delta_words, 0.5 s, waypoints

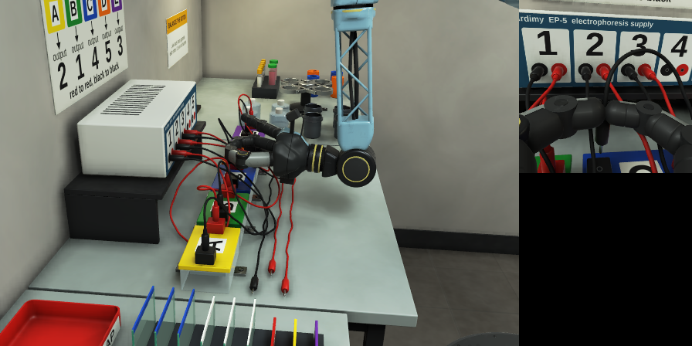R -60 405 1087, -98 -4 20, 20 0 98, 0, tips 0 -12 156, 30 123 158, 0 9 158, -30 118 163. Base. Camera 550, 1 39 92, 100 -2 0

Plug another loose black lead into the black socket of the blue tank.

R right 2 down 5 tipaway 0t500512492i500503497m500481488r500500500 B500500500
